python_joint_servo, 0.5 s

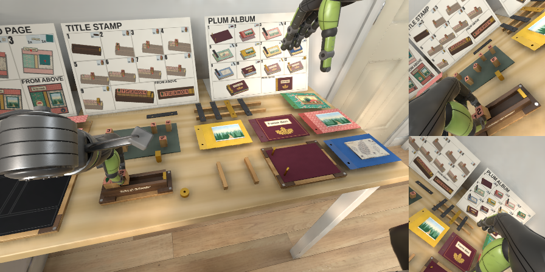R joints 99 60 -43 104 -99 115 -143, 420 -327 278, 0 0 -100, 100 0 0, 96, tips 15 -12 123, 21 106 124, 4 106 125, -13 107 122, -28 104 102. L joints 109 38 -95 132 68 -85 92, 398 81 69, 0 -1 -100, -100 8 0, 7, tips 15 -30 124, 15 -60 126, 7 -45 63, -10 -42 56, -22 -41 51. Torso joints 262. Base. Camera 101 -24 417, 70 -21 -68, -28 -96 0
right.servo_j([1.728, 1.039, -0.744, 1.821, -1.723, 2.007, -2.494])
right.gripper.move(0.096)
right.move_thumb(0.015, -0.012, 0.123)
right.move_index(0.021, 0.106, 0.124)
right.move_middle(0.004, 0.106, 0.125)
right.move_ring(-0.013, 0.107, 0.122)
right.move_little(-0.028, 0.104, 0.102)
left.servo_j([1.898, 0.670, -1.655, 2.309, 1.190, -1.476, 1.600])
left.gripper.move(0.007)
left.move_thumb(0.015, -0.030, 0.124)
left.move_index(0.015, -0.060, 0.126)
left.move_middle(0.007, -0.045, 0.063)
left.move_ring(-0.010, -0.042, 0.056)
left.move_little(-0.022, -0.041, 0.051)
torso.move(0.262)
base.move(0.000, 0.000, 0.000)

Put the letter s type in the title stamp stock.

left.servo_j([1.870, 0.673, -1.675, 2.318, 1.147, -1.467, 1.611])
left.gripper.move(0.000)
left.move_thumb(0.016, -0.048, 0.119)
left.move_index(0.018, -0.042, 0.119)
left.move_little(-0.021, -0.041, 0.051)
